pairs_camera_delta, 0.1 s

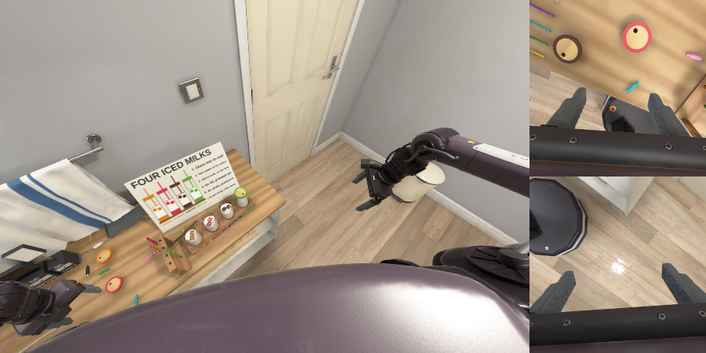R 352 66 666, -26 52 81, 17 -80 57, 110. L -555 391 537, 1 58 82, 51 -71 50, 78. Base. Camera 832, 0 -58 -82

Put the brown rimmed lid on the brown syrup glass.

R: position x=+0 y=+0 z=+0 | L: position x=-30 y=+41 z=+8 rotation rx=-0.1 ry=-3.6 rz=-4.2 grip=-3 | base forward=+0 left=+0 turn_left=+0.0
